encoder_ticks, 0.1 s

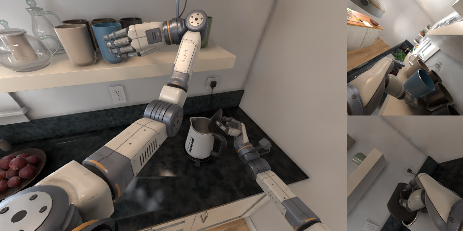R joints 48 13 -68 56 -140 -18 -79, 598 97 289, 16 99 6, 99 -16 3, 6, tips 14 31 124, 16 61 125, 7 44 65, -10 42 58, -22 41 53. L joints 77 3 3 58 -101 -114 128, 455 426 604, 17 96 -23, 99 -17 1, 96, tips 15 12 123, 21 -106 124, 4 -106 125, -13 -107 122, -28 -104 102. Torso joints 822. Camera 113 44 707, 65 39 -66, 51 -86 0
2594,2193,1278,2690,450,1842,1146,6,14,31,124,16,61,125,7,44,65,-10,42,58,-22,41,53,2927,2083,2077,2703,903,754,3504,96,15,12,123,21,-106,124,4,-106,125,-13,-107,122,-28,-104,102,822

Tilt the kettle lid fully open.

2593,2195,1277,2687,451,1829,1152,5,14,31,124,15,61,125,7,44,66,-10,42,59,-22,41,54,2926,2083,2077,2705,902,754,3503,96,15,12,123,21,-106,124,4,-106,125,-13,-107,122,-28,-104,102,822
